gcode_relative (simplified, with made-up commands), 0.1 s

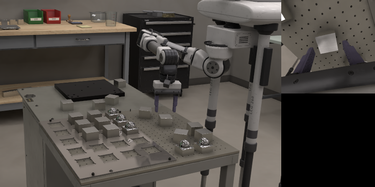R 558 88 72, 2 1 -100, 94 -33 1, 66. Base. Camera 1393 1458 619, -44 -85 -29, -89 45 4

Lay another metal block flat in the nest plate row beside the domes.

G91 G1 X-1.0 Y0.3 Z-7.0
